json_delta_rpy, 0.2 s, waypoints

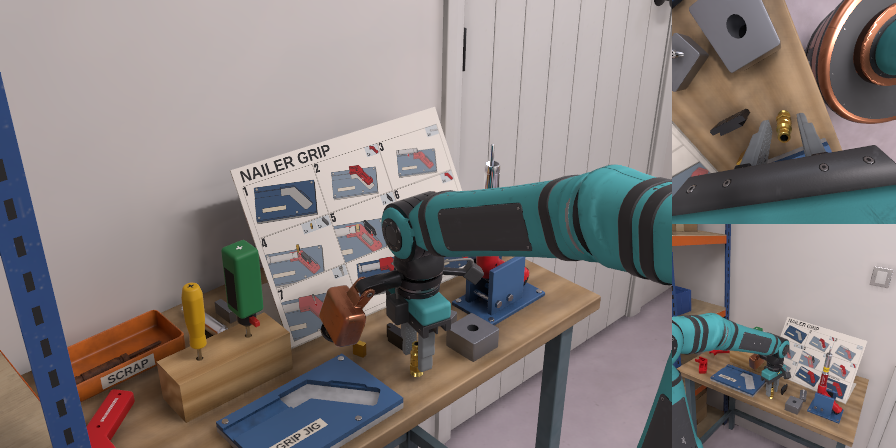R 273 352 797, 0 0 -100, -58 -81 0, 36. Base. Camera -683 -73 1615, 75 44 -49, 48 -87 -4

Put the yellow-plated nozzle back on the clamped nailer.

{"arm": {"position": {"x": 0.2, "y": -0.3, "z": -7.0}, "rotation": {"roll": 0.2, "pitch": -0.1, "yaw": 0.0}}, "base": {"forward": 0.0, "left": 0.1, "turn_left": 0.0}}
